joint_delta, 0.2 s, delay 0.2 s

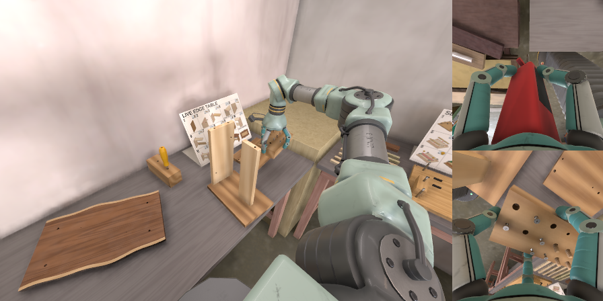R joints 114 77 -123 70 -113 101 -138, 415 -641 1085, -1 1 -100, 12 -99 -1, 97, tips 0 -54 147, 49 29 147, -50 30 147. L joints 141 70 -117 105 -120 135 -77, 385 429 1280, 1 0 -100, 50 -87 0, 39, tips 0 25 145, 22 -15 146, -28 -12 145. Torso joints 497. Base. Head -44 38. Camera 88 -62 1545, 57 -55 -61, -69 -72 0

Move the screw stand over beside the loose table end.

R344494519409611340516485t500517498i458486490m544486490 L501500500499500502499485t499468480i461523470m545525466 B500500500
